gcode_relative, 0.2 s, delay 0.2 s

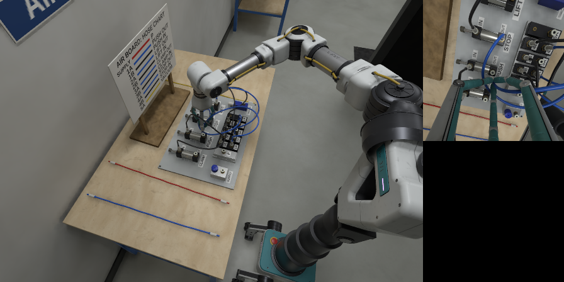R 573 -288 980, 0 0 -100, -97 26 0, 4, tips 0 -8 200, 6 3 200, -9 5 200. Base. Camera 330 331 1841, 18 -53 -83, -95 -31 -1

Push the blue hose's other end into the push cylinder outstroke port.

G91 G1 X0.0 Y0.0 Z0.0 A0.0 B0.0 C0.0 S0.0
